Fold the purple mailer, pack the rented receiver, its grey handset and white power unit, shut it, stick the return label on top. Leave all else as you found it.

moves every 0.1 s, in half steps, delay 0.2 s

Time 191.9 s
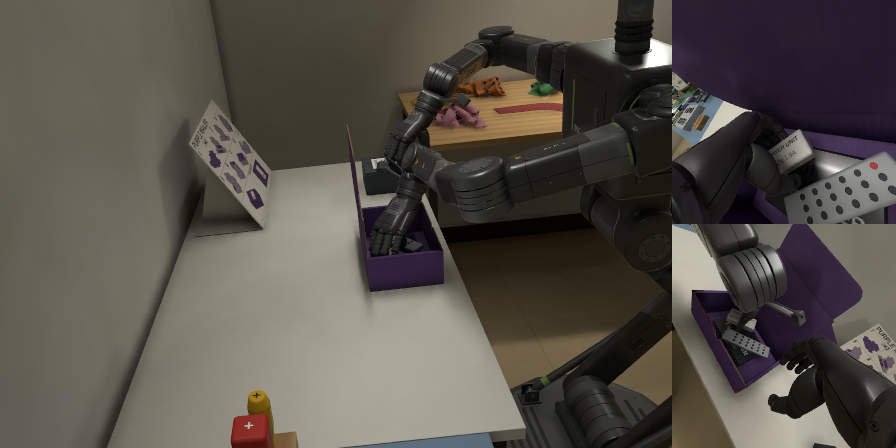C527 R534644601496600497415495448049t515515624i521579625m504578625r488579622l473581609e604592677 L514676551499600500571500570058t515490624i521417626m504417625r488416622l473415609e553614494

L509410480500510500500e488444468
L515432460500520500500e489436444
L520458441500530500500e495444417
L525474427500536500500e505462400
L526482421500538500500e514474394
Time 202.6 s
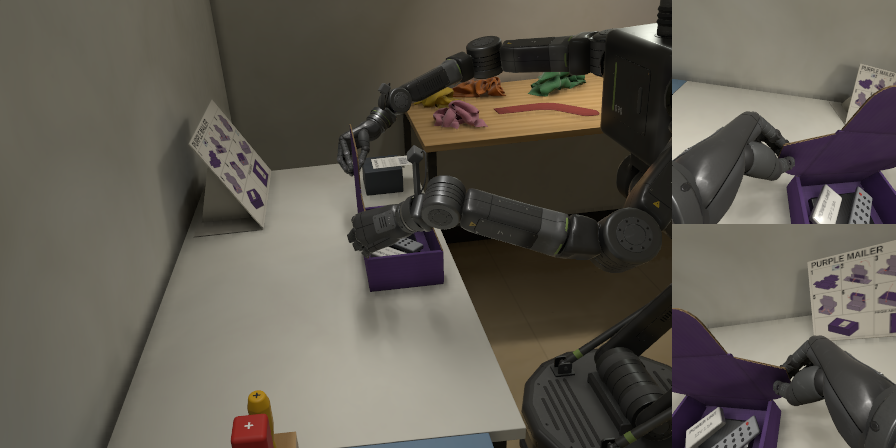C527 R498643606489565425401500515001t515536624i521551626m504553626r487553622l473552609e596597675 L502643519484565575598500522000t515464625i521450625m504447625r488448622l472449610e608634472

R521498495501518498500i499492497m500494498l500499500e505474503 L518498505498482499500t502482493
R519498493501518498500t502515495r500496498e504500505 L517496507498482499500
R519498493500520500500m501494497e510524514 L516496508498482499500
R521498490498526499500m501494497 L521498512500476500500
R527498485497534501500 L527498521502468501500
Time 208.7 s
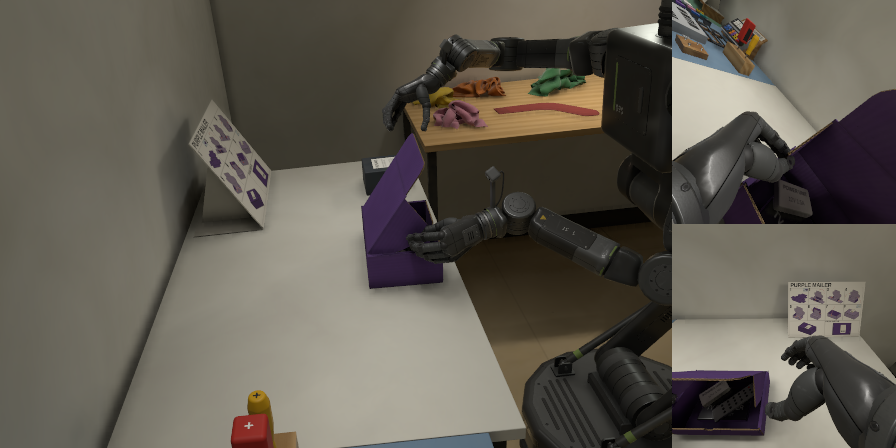C527 R532618610482583448403494524070t515504624i521589626m504589625r487590621l472591608e611600690 L527657535414523545546501589000t517463624i516448626m504448625r488451621l472450609e639667490

R477474402529472496500e416464414
R475480394531472497500e419460405
R476482389531474497500
R477484388531474497500 Lt496482494i503516494m500501500l500501500
R478488386530474498500
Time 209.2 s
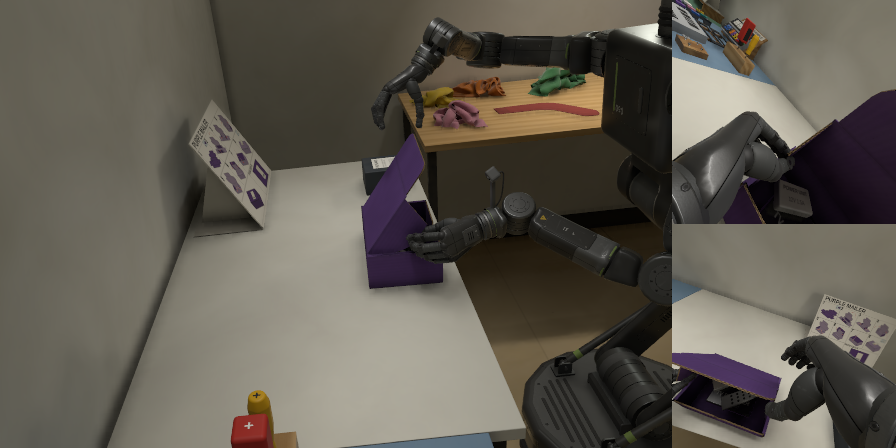C527 R527612590495594466400495501070t515504624i521589626m504589625r487590621l472591608e595593674 L527657535414523545546501589000t516463624i517448626m504448625r488451621l472450609e639667490

R479494387527476499500
R481504386524482500500 Lt496482493i499514494l500502499
R482516387521486502500e475472380
R484526388517490504500e484474381
R484528388516492506500e494486380
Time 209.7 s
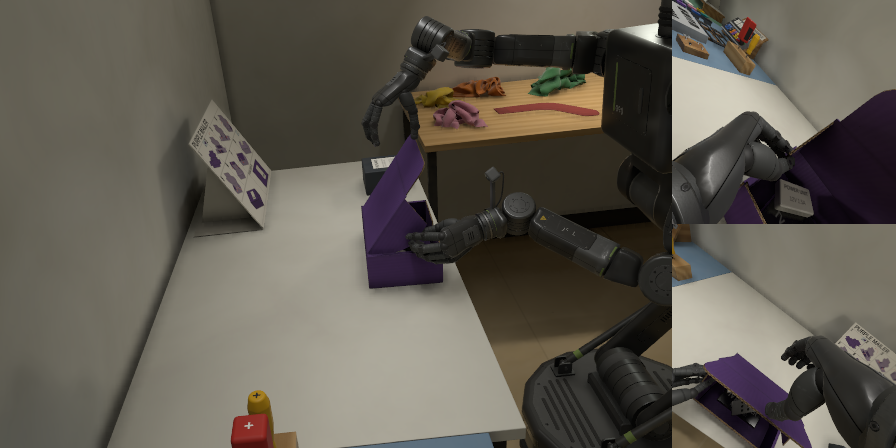C527 R521613561503599490402501480070t515504624i521589626m504589625r487590621l472591608e580584638 L527657535414524545546500589000t516463625i519448626m504448625r488451621l472451609e639667491

R492534401512492503500e499498391 Lt496482493i501516494
R506538422510494499500
R525542456506498494500 Li499515494l501501500
R537548484505500489500 Li495510496m500503498
R536554507505502482500 Li495508497
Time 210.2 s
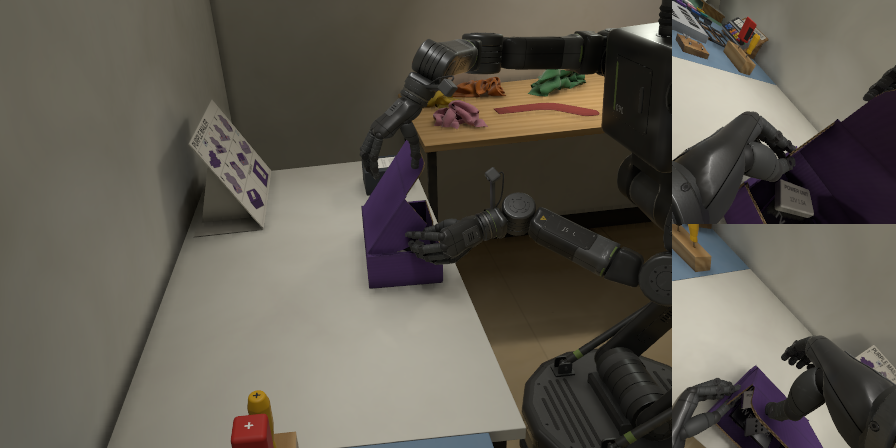C527 R520620540502600500403502474070t514504624i521589626m504589625r487590621l472591608e580582617 L527658535414524545546500589001t516465625i526450626m504448625r488451621l473452609e640666491

R526562515506502473500t502499500
R513564521508504467500t501497500 Lt501480493i498509496
R500560524509506462500
R497542522506506473500t497496500
Lt503480493i499510496m500501500l499500500
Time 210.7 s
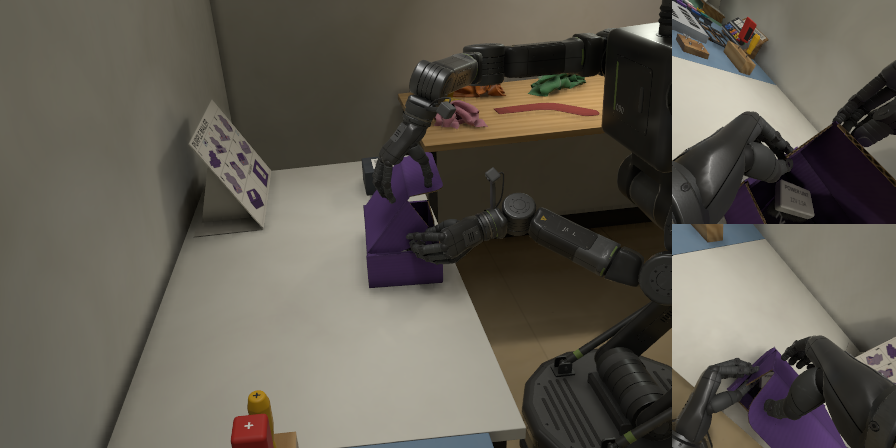C527 R526634542526596506406527478070t518504624i521589626m504589625r487590621l472591608e580589610 L527658535414524545546500589000t512465624i521450625m504450623r488451621l473451609e640666491

R500508507501500498500t496500500
Rt495500500
Rt495501500
Rt494502500 Lt504480493l499501500
R502504508499502504500t497505500i500498500m500496500r500496500l500494501
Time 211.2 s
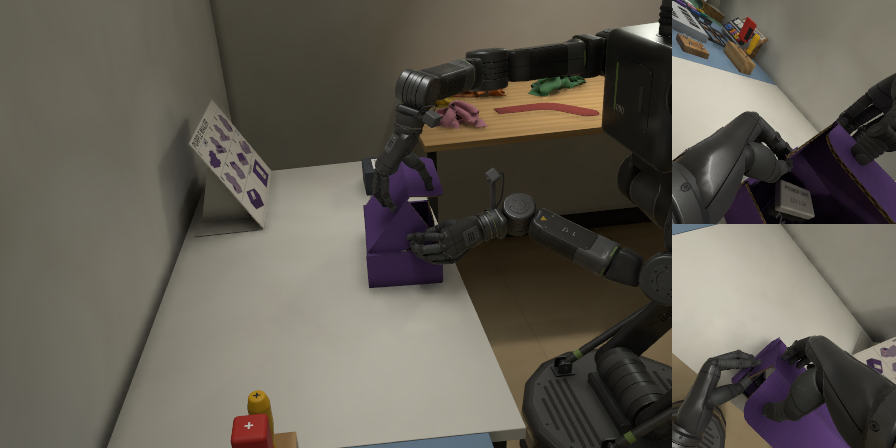C527 R526637543533594507408533479072t517502624i521589626m504589625r487590621l472591608e581590608 L527658535414523545546500589000t512465624i521450625m504450624r488451621l472451609e640666491

R502508516499504516500t498511500i500492500m500490500r500490500l500488501
R503512521495506528500t499513500i500489500m500488500r500488500l500488500
R502516526494508534500t498513500i500489500m500489500r500490500l500496500 Lt505479493
R502516526494508534500t497513500i500504500m501500500l500498500e494508570
R502518523493508532500t497504500i500500499m500500499
R501516520494506530500t497506500i499498499m500499499
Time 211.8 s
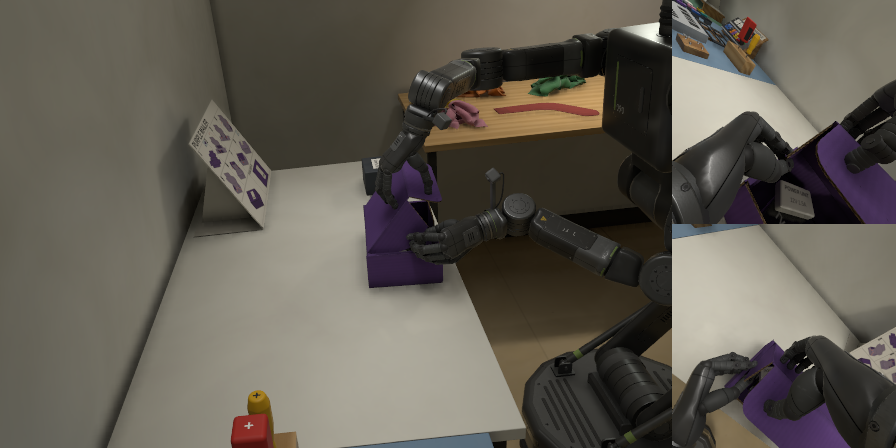C527 R526638546516599503403516483056t518508624i521580626m504578625r487577622l472579609e579592620 L527658535414523545546500589000t513465625i521450625m504450624r488451620l472452609e640666491

R499514516495504528500m500498500
R497512512497502527500i500497500
R497512512497500527500
R497510512496500524500 Lt505479492i500509496m500499500r500499500
hold
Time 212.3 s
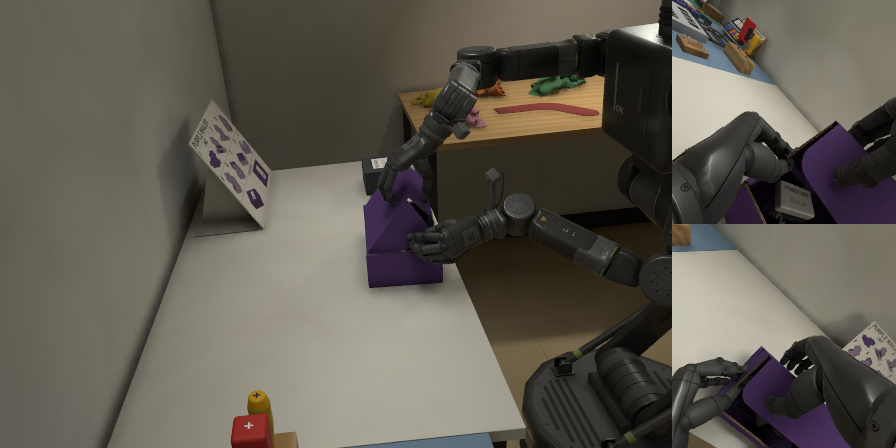C527 R525641548495600500401495486051t518512624i521579625m504578625r487576622l473578609e579593627 L527658535414523545546500589000t513465625i521450625m504450624r488451620l472452609e640667491

R497504508498502506500
Lt504479493i498508497m500502499r500499501l501501499
hold
hold
R502498501500500500500 L502498501500500500500
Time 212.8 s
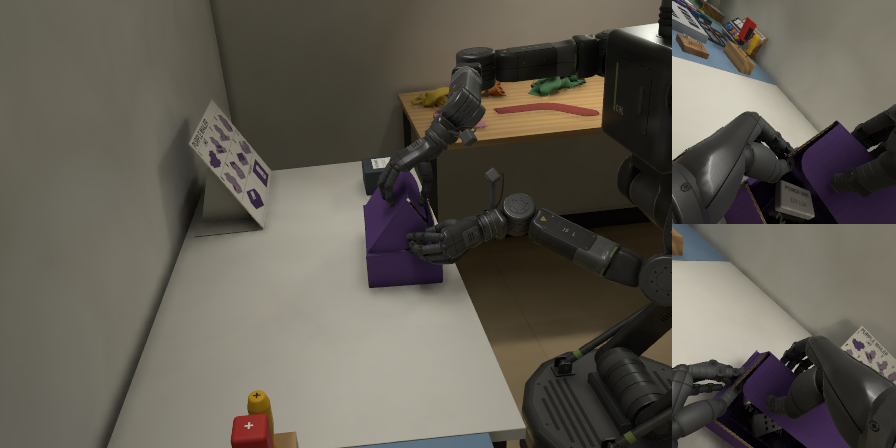C527 R524642549484599498402484487051t518512624i521579625m504577625r487576622l473578609e579595630 L527658535414523545546500589000t515465625i521450626m504450624r488450621l472452609e640667491

hold
Rt498507500i500496500m500496500r500497500l500498500
Rr500495500l500496500
Ri500496500l500496500
hold
R498502506499500502500 Lt505480492i499510496r500501500
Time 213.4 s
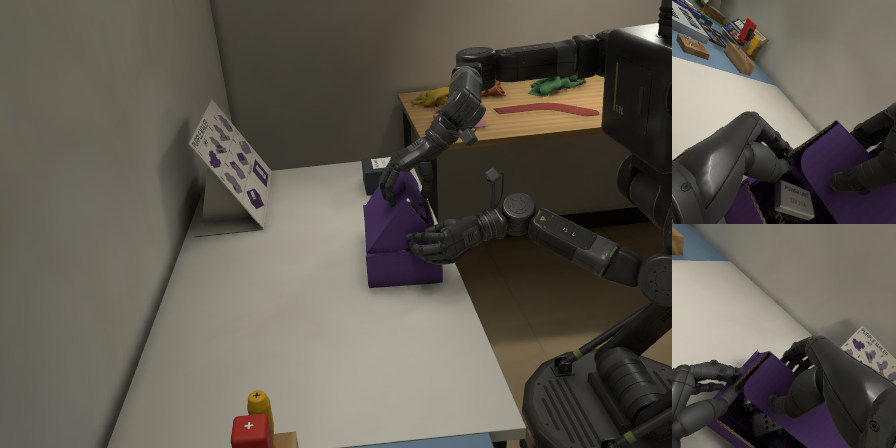C527 R524641549485599498402485487048t517513625i521578625m504575625r487574622l473576609e579595629 L527658535413523544545500589000t514464625i521449626m504450624r488450621l472451609e640667491

R496504509
R496506509
hold
Rt497506499
R499502504
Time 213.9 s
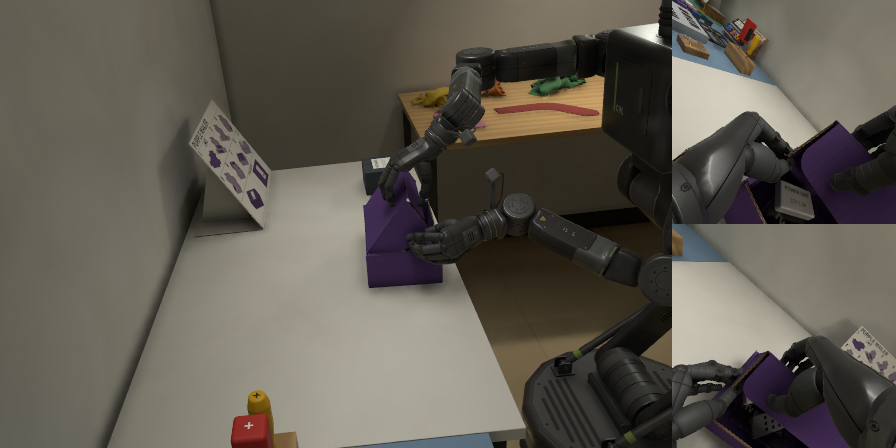C527 R524642549484599497402484487046t518514625i521576625m504574625r487571621l473574609e579595630 L526658535413523544545500589000t515465624i520450625m504450623r488451621l472452609e640667491

Rt496505499
Lt503487496i500505498m500501500
Lt501498500i500501500m500501500l501500500
Lt500501500i500499500m500499500r500499500l500499500
Lt500501500i499498501m500498500r500498500l499498500
Lt500501500i500498501m500497500r500497500l499497500
Lt500501499i500496500m500496500r500496500l500497500
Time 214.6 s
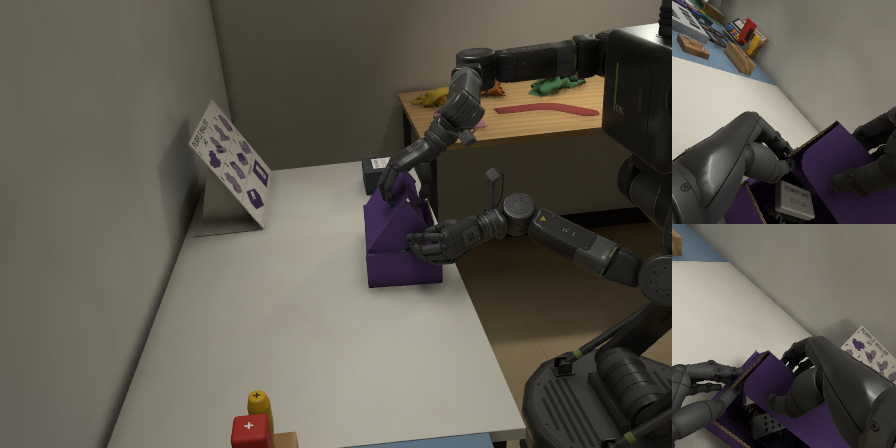C527 R524642549484599497402484487046t517514624i521576625m504574625r487571621l473574609e579595630 L527658535413523544546500589003t514467625i521449626m504450624r488451621l472451609e640667491

Lt500506499i500489500m500491501r500489500l500491500
Lt501511499i500483500m500487501r500484501l500483500
Lt501508500i500486500m500488501l500487500
Lt500502501i501493500l500490500
Lt500498500l501495500
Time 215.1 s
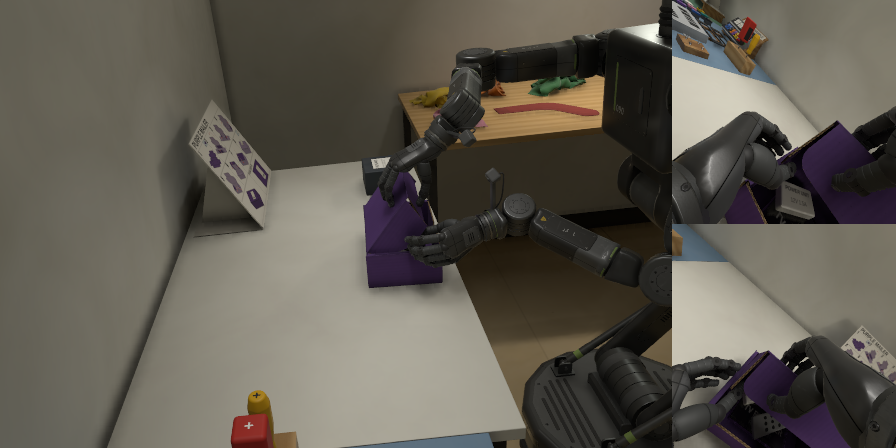C527 R524642549484599497402484487046t517514624i521576625m504574625r487571621l473574609e579595630 L527658535414523545546500589026t515476624i520434626m504436625r488435622l472435609e640667491

Lt500497500
L512494496498504499500
L543484486498514496500
L565474471494522491500e538474408
L554468459488528485500
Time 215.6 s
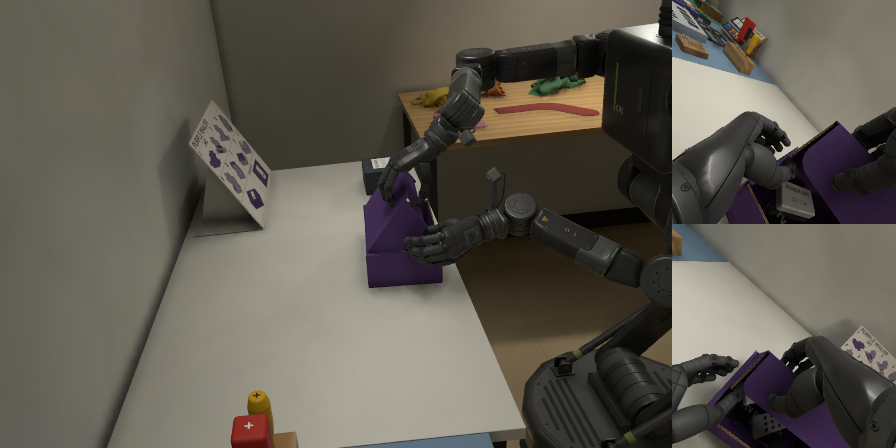C527 R524642549484599497402484487046t517514624i521576625m504574625r487571621l473574609e579595630 L528657534415524546547500588026t515474624i521432626m504433625r488432622l473431609e640667490

Rt497508500i500495500m500496500r500498500l500498500 L532468452485528480500
Rr500497500l500497500 L519468450481528478500
R504506505499502504500 L517468453478528478500
R514516507498502518500t498507499 L518470459476528482500
R525526510498502528500m500497499 L521474466477528484500
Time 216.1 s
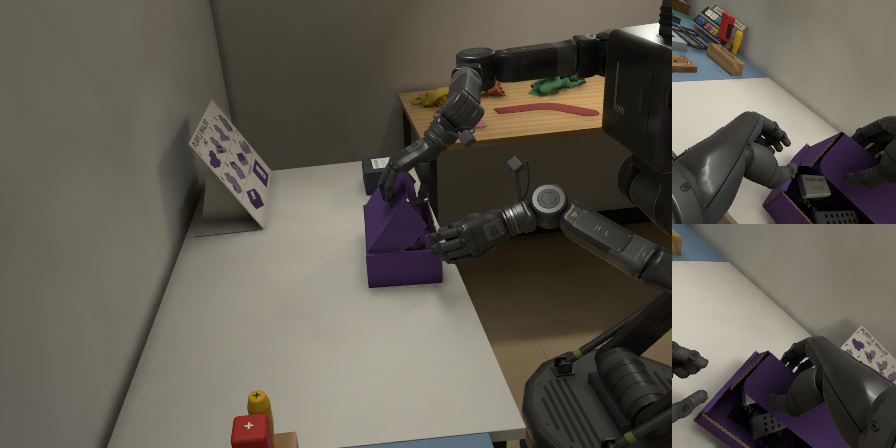C527 R524642549483599497402483487043t516516625i521575626m504573626r487569622l473572609e579595630 L539651524431541560566501575026t515474624i521432626m504433625r488432622l473430609e644655466

R531534511497502534500t499506499 L523480472476528486500
R529536510497502534500t499504499i499498499m500498499 L523482477473528489500
R529538507495500533500t499502500 L522484481474528492500
R526540508495500533500t499501500i500499500e504538501 L523486487473528494500
R524542507495500533500i500499500m500499500e505538496 L525490488472530495500e509432462
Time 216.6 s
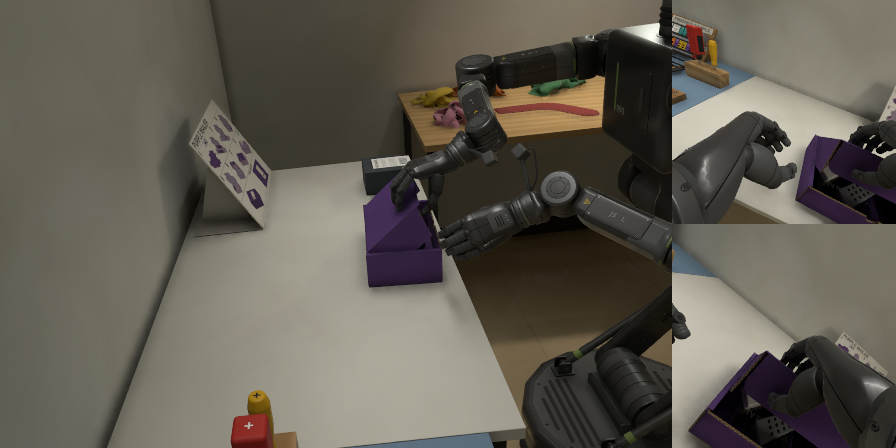C527 R528648550460592495409460489042t516516624i521575625m504573625r487569622l473571609e580601633 L544647516451561562582506557026t515474624i521432626m504433625r488432622l473430609e643635447

R522540507497502534500t499504499 L524490490473530497500
R520542506495502535500t499505499i500498500 L526490491472530498500
R517536504496500531500t499506499m500498500r500499500 L525492495472528498500
R509524504t499507500i500497500 L525494495472530498500
Rt499506500 L525492495472530498500
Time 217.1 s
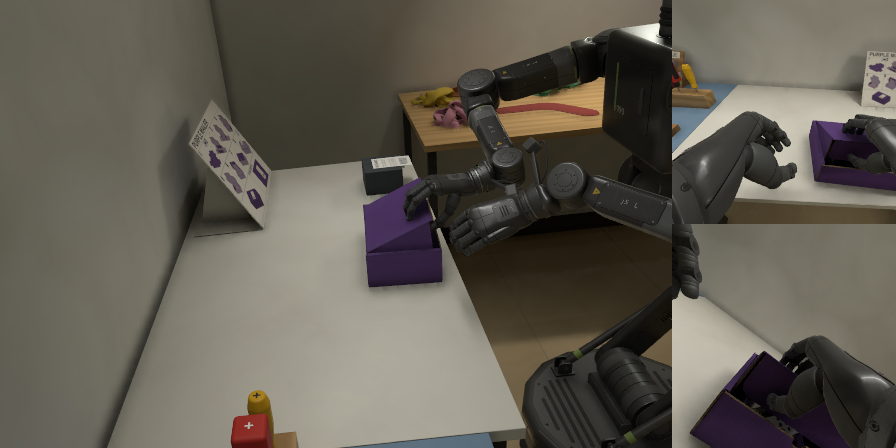C527 R533656550436576492424436491044t517515624i521575625m504573625r487570622l473571609e581611633 L551646513468576556593514533026t515474624i521432626m504433625r488432622l473430609e645620439

Rm500497499 L525492495472530498500
Rt499504499i500498499 L527494496472528498500
Rt499503500i500499500 L527494496472528498500
Rt499502500m500498500 L527494496471530500500
Rt499505500 L527494496471530497500
